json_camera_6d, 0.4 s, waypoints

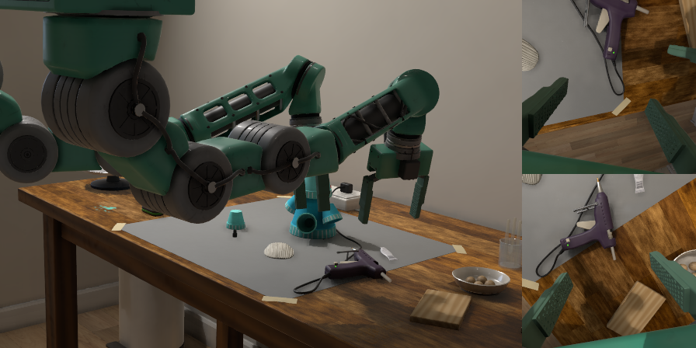R 249 76 1519, -10 90 42, 93 -7 37, 104. L 100 58 1541, 8 100 2, 33 0 -94, 104. Camera 529, 3 -98 -21
{"right": {"position": [0.249, 0.076, 1.519], "rotation": [-0.363, -0.423, 0.830, 0.927, -0.070, 0.369], "gripper": 0.104}, "left": {"position": [0.100, 0.058, 1.541], "rotation": [0.940, -0.080, 0.331, 0.331, -0.003, -0.943], "gripper": 0.104}}

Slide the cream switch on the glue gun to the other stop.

{"done": true}
